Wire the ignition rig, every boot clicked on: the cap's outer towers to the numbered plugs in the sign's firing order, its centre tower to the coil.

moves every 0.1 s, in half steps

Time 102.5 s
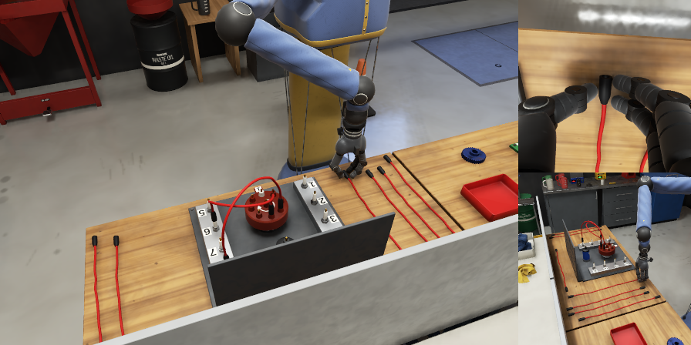C542 R570745516499600500596501529017t500479677i515519678m485519678e478605531

Rt500505500i500495500m500495500
Rt500505500i500495500m500495500
Rt500501500i500499500m500495500
Rt500504498i500497499m500498499
Rt500510496i500492497m500494497
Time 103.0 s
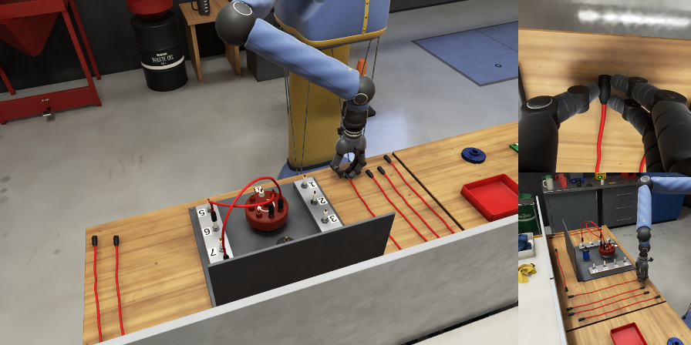C542 R570745516499600500596501529012t500482677i515517678m485515678e478605531

Rt500517493i500488495m500490495
Rt500518492i500486494m500488495
Rm500488495
R502498504
R500498510m500487495
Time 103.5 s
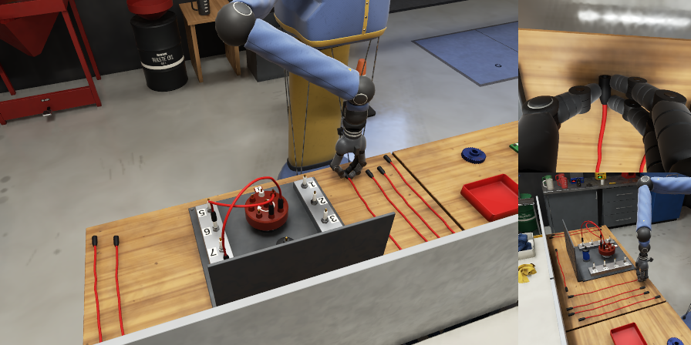C542 R570745517499600500596501529009t500484676i515515678m485515678e478606531

R497498518
R491496536
R484496555
R478496571e468506513
R477496579e466502513
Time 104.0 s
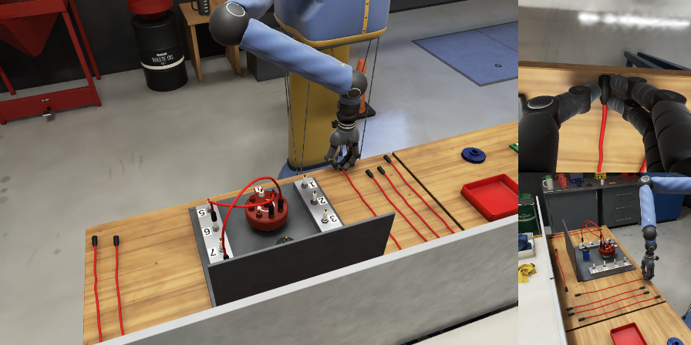C542 R566745530500600499596501529009t500484676i515515678m485515678e473606533

R478496573500498500500e474506513
R482498561e476506511
R489498542e480508509
R495496524e488500504
R498498512
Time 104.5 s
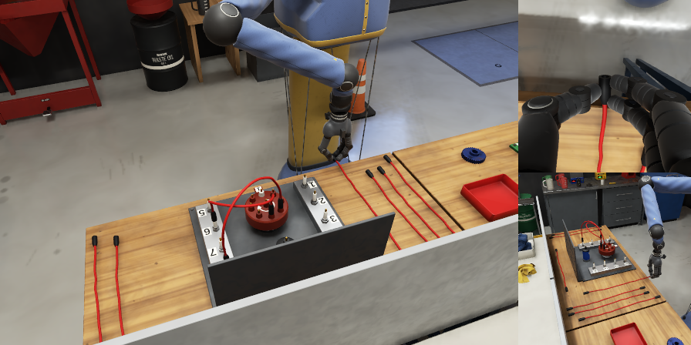C542 R562745542500600499595500530009t500484676i515515678m485515678e468607535

hold
hold
hold
Rt500508497i500493498m500494498
R502500502504500500500t500499500i500499500m500499500
R502506500514500504500t500498500i500501500m500501500
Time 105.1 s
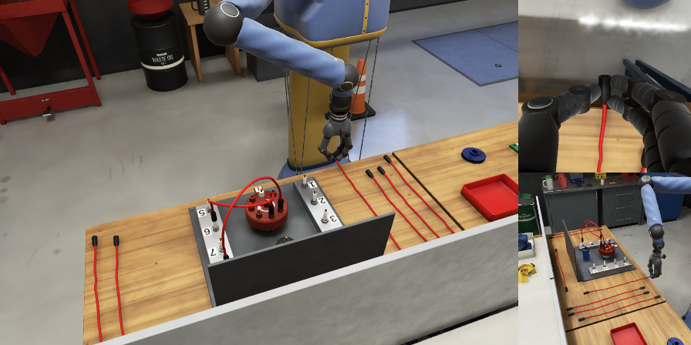C542 R562745542500600501595500530010t500483677i515516678m485515678e468607535

R504510498524500509500t500498500i500503500m500503500
R506510496528500509500t500497500i500504500m500504500
R506508498524500507500t500493500i500508500m500508500
R502504502514500506500t500493500m500507500
Ri500505500
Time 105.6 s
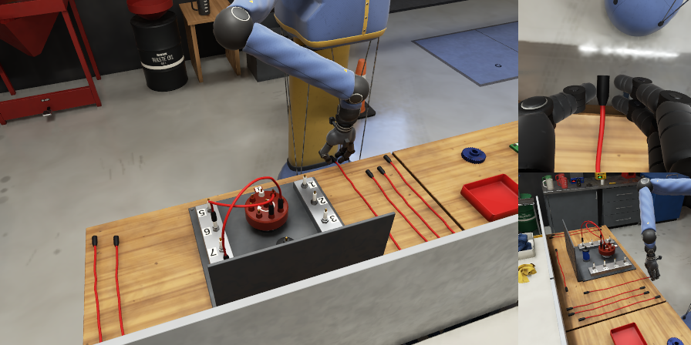C542 R563748541494598521595500530021t500477677i515521678m485521678e476609532

hold
hold
R498498502502496500500t500505500i500496500m500496500
R498500500504494502500i500495500
R500500500502494502500t500505500i500495500m500496500
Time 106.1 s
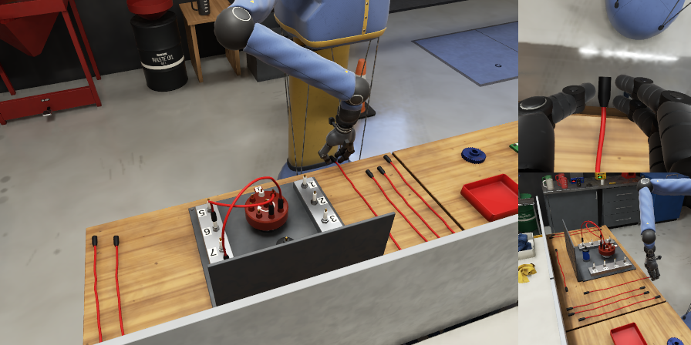C542 R562748541492597523595500532022t500477677i515522678m485522678e477609531

Rt500505500i500495500m500495500
R500496504500500500500t500505500i500495500
R500496504t500505500i500495500m500495500
Rt500501500i500499500m500495500
R502498502m500499500
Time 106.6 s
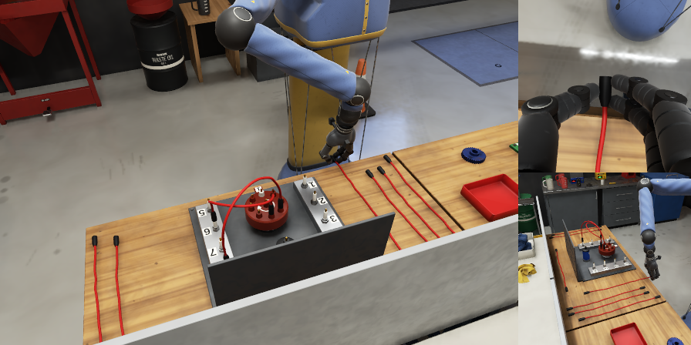C542 R562748541492597523594500533012t500482677i515517679m485516678e477609531

Rt500514494i500489495m500491496
Rt500528486i500478490m500481491
R500492504t500537478i500470485m500473486
R500486506t500535479i500471486
R494474514502498500500t500533480m500473486
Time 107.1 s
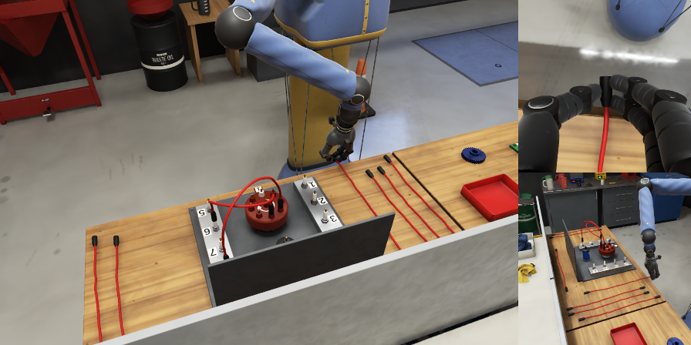C542 R562747541492597523594500533006t500486675i515515677m485516678e477608531

R485462525504494502500i500473487m500472486e486478504
R473446539506490504500i500475488e484466505
R462436553510488506500e474464509
R450430562512484506500
R440428560512482506500
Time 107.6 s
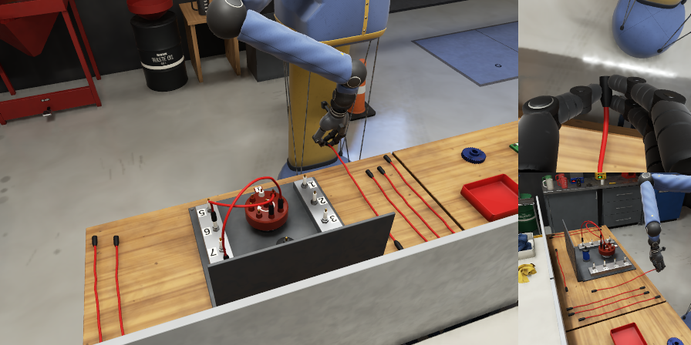C542 R553733553486595528590500543006t500486675i515513677m485515678e470600534

R433430536508482504500
R426438508500482500500e433460538
R421446475492484494500e416458553
R416452447486486490500e394466570
R414456429482486489500e385476582
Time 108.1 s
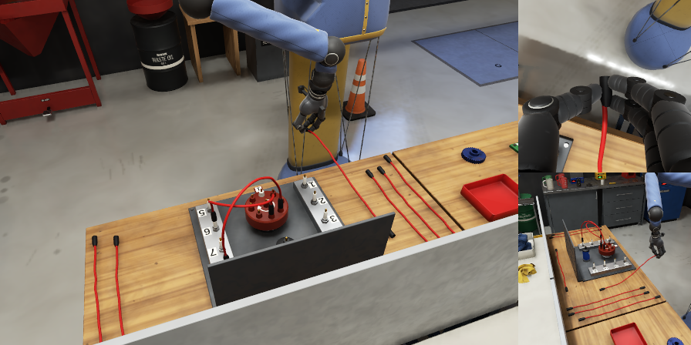C542 R532717551486596523583499556006t500486675i515513677m485515678e448589547

R413456421480486487500e387490592
R415456417477486485500e391496600
R413458415477486485500e392506608
R413458415477486485500e400516609
R413458415477486483500e412524609
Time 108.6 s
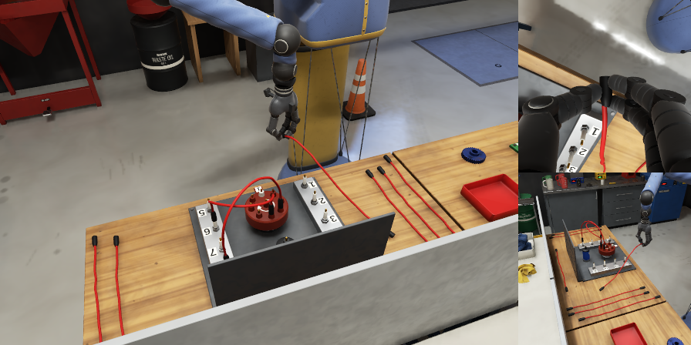C542 R508706527499600503574499567006t500486675i515513677m485515678e419589574

R413456413479486483500i500476489m500471485
R411458413479488481500
R413460413477488481500
R417462413477488479500
R435472408475490475500
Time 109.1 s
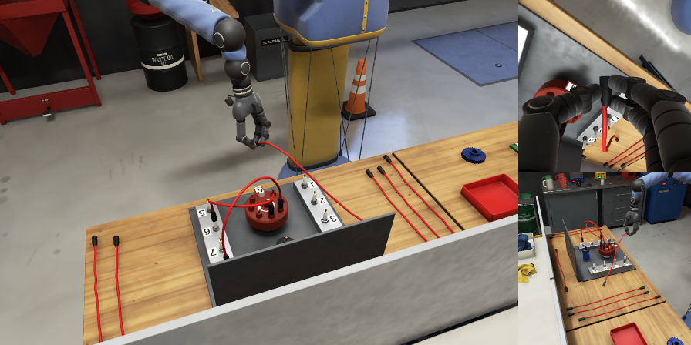C542 R486697506516598488566498575006t500486675i515514677m485515678e403596599

R451486402471492471500
R473502395467496467500
R490518392467500463500
R505528396467502461500
R513532404465502461500
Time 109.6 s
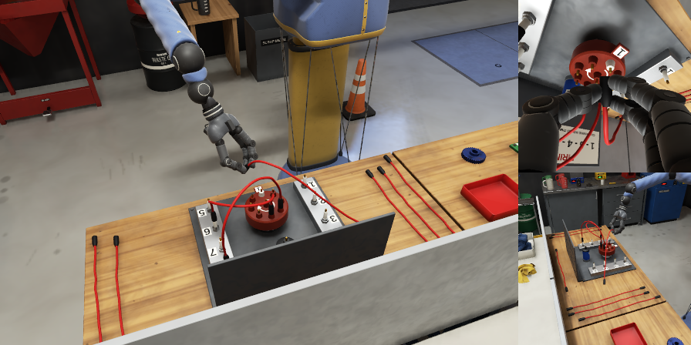C542 R478698474547581464562499578006t500486675i515514677m485515678e400601605

R519530413467502461500e509510476
R522526425469502463500e517508463
R524522433469502465500e524514449
R526520447473500469500
R527518461477498473500
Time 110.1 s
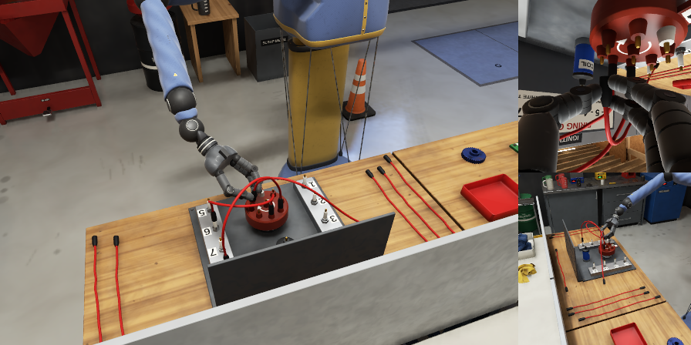C542 R483705453568551447562500579006t500486675i515514677m485515678e405604595

R521512479483498481500
R518504493490500488500
R512498502494500492500t500532481i500476490m500470484
R506496504498500496500
hold
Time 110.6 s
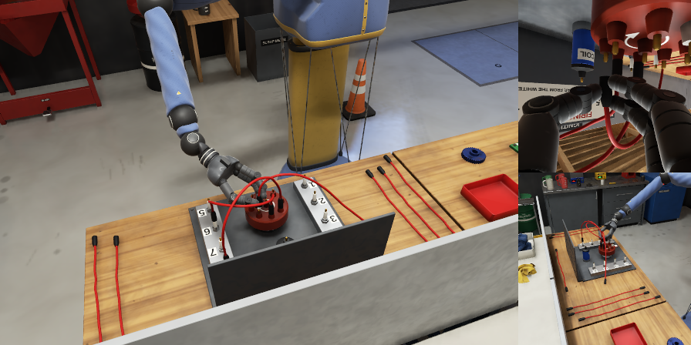C542 R487707450573539444561500579006t500486675i515513677m485515678e407607590

hold
hold
hold
hold
hold
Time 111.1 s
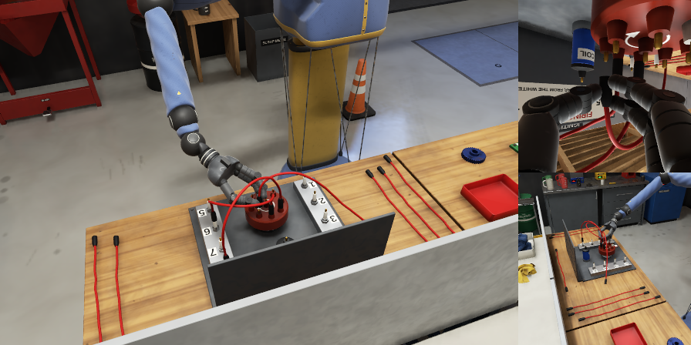C542 R487707449573539444561500579006t500486675i515513677m485515678e408607590

hold
R502498502504502500500
R500502502508502502500
R498508502512504502500
R498512502514506502500
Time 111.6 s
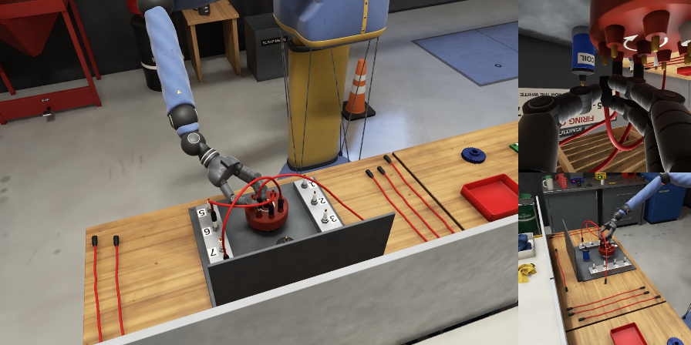C542 R486709449572543445562496578006t500486675i515513677m485515678e408607589

R498514502510504502500
R500514502506502502500
R500516502502500502500
R500514502e508518490
R500514504e508522490
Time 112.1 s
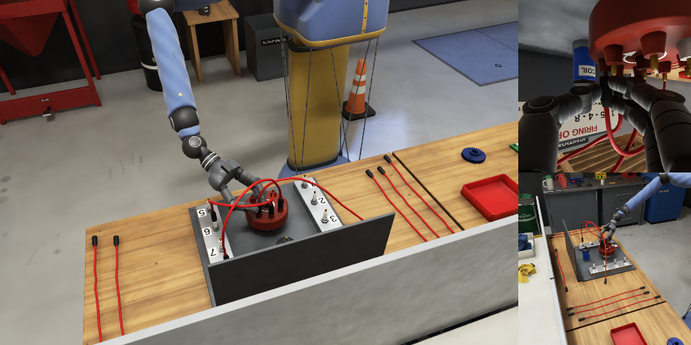C542 R486713449570546446564493577006t500486675i515514677m485515678e409608588

R500520504e508518490
R502520504
R502520504t500533481i500474487m500473487
hold
hold
